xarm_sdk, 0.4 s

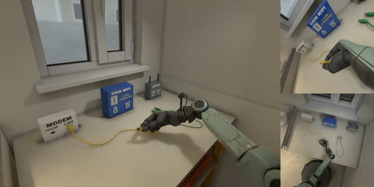R 535 129 69, -2 96 -29, 91 -10 -39, 0, tips 21 42 148, 22 70 150, 8 54 76, -13 52 68. Base. Camera 102 434 472, 77 -49 -40, -53 -85 3
arm.set_servo_cartesian([534.6, 128.8, 68.7, -126.3, -60.7, 33.6])
arm.set_gripper_position(4)
arm.move_thumb(20.8, 42.4, 148.3)
arm.move_index(21.8, 70.0, 149.7)
arm.move_middle(8.3, 53.9, 75.6)
arm.move_ring(-13.3, 51.7, 67.5)
base.move(0.0, 0.0, 0.0)

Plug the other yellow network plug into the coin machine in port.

arm.set_servo_cartesian([563.2, 123.5, 77.0, -107.8, -51.3, 8.2])
arm.set_gripper_position(0)
arm.move_thumb(21.8, 53.4, 145.3)
arm.move_index(22.8, 59.0, 146.7)
arm.move_middle(8.3, 53.9, 76.3)
arm.move_ring(-13.3, 51.8, 67.6)
base.move(0.2, 0.0, 0.0)
